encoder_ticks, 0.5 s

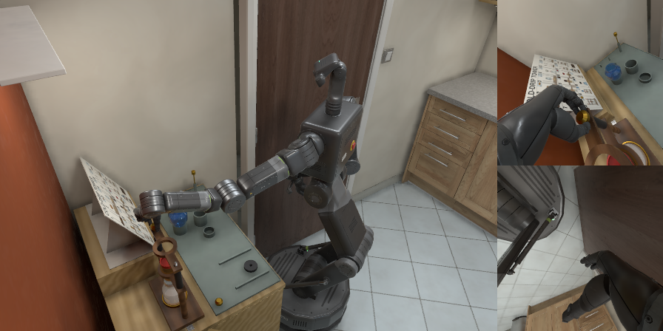R joints -15 8 -30 100 -16 -115 21, 91 -196 717, -81 -41 -42, 54 -26 -80, 96, tips 15 -12 123, 21 106 124, 4 106 125, -13 107 122, -28 104 102. L joints 58 57 40 45 29 -116 -79, 345 706 1110, 1 0 -100, -89 46 -1, 22, tips 17 -28 124, 24 -65 125, 6 -65 125, -10 -43 56, -22 -42 51. Torso joints 383. Base. Camera -422 1314 2055, 42 -68 -59, -85 -53 0
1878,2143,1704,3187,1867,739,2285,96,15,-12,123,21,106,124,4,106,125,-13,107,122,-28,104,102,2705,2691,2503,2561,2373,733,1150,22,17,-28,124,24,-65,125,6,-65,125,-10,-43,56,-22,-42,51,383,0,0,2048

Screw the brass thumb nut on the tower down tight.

1878,2143,1704,3187,1867,740,2285,96,15,-12,123,21,106,124,4,106,125,-13,107,122,-28,104,102,2576,2574,2620,2865,2244,797,1508,25,18,-26,124,24,-66,125,6,-66,125,-10,-42,56,-22,-42,51,383,0,0,2048
